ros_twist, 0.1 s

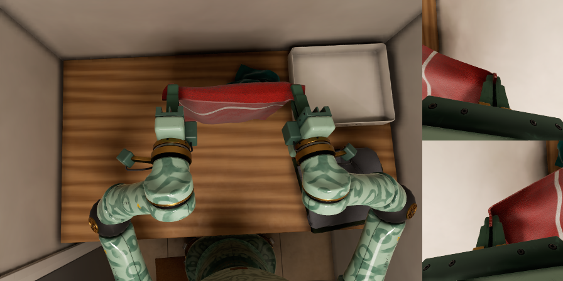R 632 -110 1364, 94 7 -35, -35 17 -92, 3. L 638 136 1394, 92 -2 -39, 38 -4 92, 3. Base. Camera 451 73 2025, 14 -1 -99, -6 -100 0

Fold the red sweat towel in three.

right_twist: {linear: {x: -0.013, y: -0.018, z: 0.049}, angular: {x: -0.45, y: 0.11, z: 0.10}}
right_gripper: {position: 0.000}
left_twist: {linear: {x: -0.011, y: -0.011, z: -0.030}, angular: {x: -0.22, y: 0.06, z: -0.01}}
left_gripper: {position: 0.000}
cmd_vel: {linear: {x: -0.008, y: 0.005}, angular: {z: 0.03}}
